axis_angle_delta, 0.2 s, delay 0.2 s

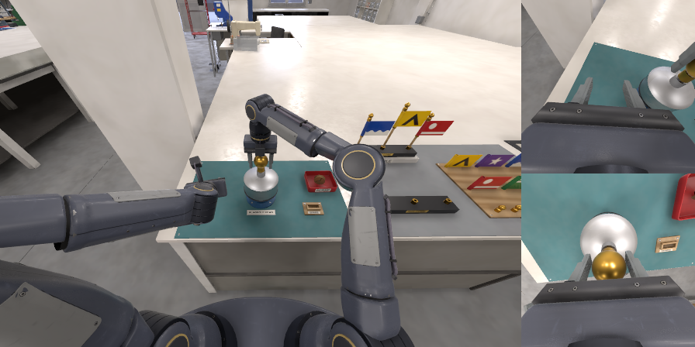R 572 0 193, 0 -1 -100, -4 -100 1, 63. L 474 172 202, 80 18 -57, 21 -98 0, 56. Base. Head 0 45. Camera 54 1 665, 71 0 -71, 0 -100 0

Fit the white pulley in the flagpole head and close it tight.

right position: 0.0 0.0 0.1; rotation: 0.75 0.58 -0.32 0.3; gripper: 1.4
left position: 0.0 0.0 0.0
base: 0.0 0.0 0.0
head: 0.2 -0.1
